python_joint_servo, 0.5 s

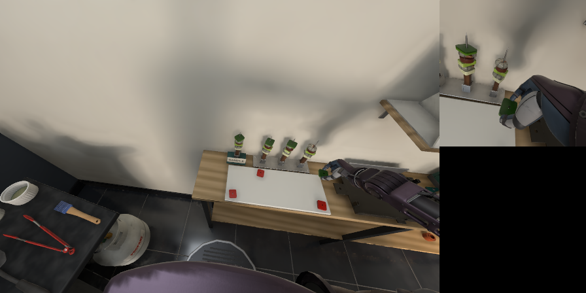R joints 17 82 -43 108 46 -31 71, 456 -358 128, 13 31 -94, 94 -34 2, 20, tips 13 15 105, 12 60 105, 6 37 56, -8 34 51, -18 34 46. Torso joints 774. Base. Head 8 52. Camera 124 7 648, 61 9 -79, 14 -99 0
arm.servo_j([0.305, 1.434, -0.753, 1.884, 0.795, -0.549, 1.239])
arm.gripper.move(0.020)
arm.move_thumb(0.013, 0.015, 0.105)
arm.move_index(0.012, 0.060, 0.105)
arm.move_middle(0.006, 0.037, 0.056)
arm.move_ring(-0.008, 0.034, 0.051)
arm.move_little(-0.018, 0.034, 0.046)
torso.move(0.774)
base.move(0.000, 0.000, 0.000)
head.move(0.140, 0.906)

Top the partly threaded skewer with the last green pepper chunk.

arm.servo_j([0.672, 1.244, -0.704, 1.859, 0.826, -1.069, 1.309])
arm.gripper.move(0.005)
arm.move_thumb(0.014, 0.025, 0.103)
arm.move_index(0.014, 0.052, 0.104)
arm.move_middle(0.006, 0.037, 0.054)
arm.move_ring(-0.008, 0.036, 0.047)
arm.move_little(-0.018, 0.035, 0.044)
torso.move(0.775)
